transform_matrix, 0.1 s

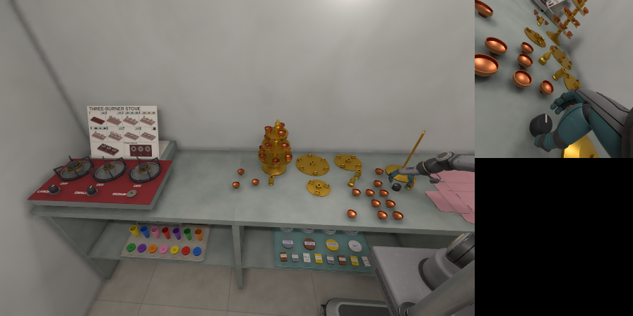R 511 -73 901, 0 0 -100, 62 79 0, 50, tips 13 8 105, 18 71 105, 4 71 105. Base. Camera -295 635 1678, 78 9 -61, 8 -100 -4
matrix: -0.788 0.616 0.001 0.511 0.616 0.788 -0.002 -0.073 -0.002 -0.001 -1.000 0.901; gripper: 0.050; thumb: 0.013 0.008 0.105; index: 0.018 0.071 0.105; middle: 0.004 0.071 0.105
base: 0.000 0.000 0.000

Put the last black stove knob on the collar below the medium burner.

matrix: -0.793 0.609 -0.005 0.511 0.609 0.793 0.005 -0.073 0.007 0.001 -1.000 0.883; gripper: 0.051
